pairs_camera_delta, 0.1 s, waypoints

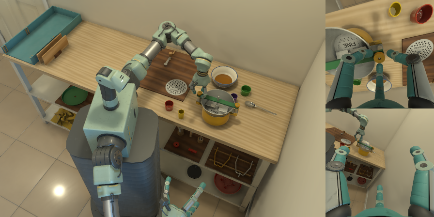R 92 292 1075, 48 -63 62, 88 39 -28, 142, tips 0 -82 147, 71 41 147, -71 41 147. L 207 -90 1685, 1 62 78, -99 -10 10, 37, tips 0 27 147, 23 -14 147, -22 -13 146. Base. Camera 1421, -2 -62 -78

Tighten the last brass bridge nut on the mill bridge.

R: position x=+1 y=+1 z=+0 rotation rx=+0.0 ry=+0.0 rz=+0.0 | L: position x=+0 y=+0 z=-1 rotation rx=-0.1 ry=-3.9 rz=-4.9 grip=+1 thumb thumb_x=+0 thumb_y=+0 thumb_z=+0 index index_x=+0 index_y=+0 index_z=+0 middle middle_x=-1 middle_y=+0 middle_z=+0 | base forward=+0 left=-1 turn_left=+0.0
